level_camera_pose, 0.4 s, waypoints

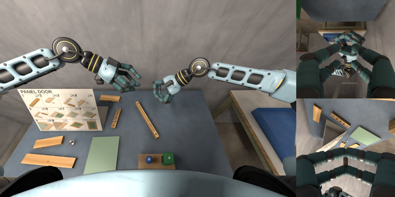R 33 409 297, -69 72 -6, 39 30 -87, 0, tips 19 -5 108, 19 6 108, -19 6 108, -19 -6 108. L -53 309 290, 81 59 -1, 2 -1 100, 20, tips 19 18 131, 19 -18 131, -19 -18 131, -19 18 131. Base. Head 0 55. Camera 721, 0 82 57, 100 0 0
R508602324431572494539530413000t500500500i500500500m500500500r500500500 L487577323581559499502499600020t500500500i500500500m500500500r500500500 B500500500 E500500

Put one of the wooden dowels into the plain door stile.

R500575323402522499502504400000t500502499i500497498m500498499r500503498 L488577323582557500500500600020m500499500r500501500 E501500
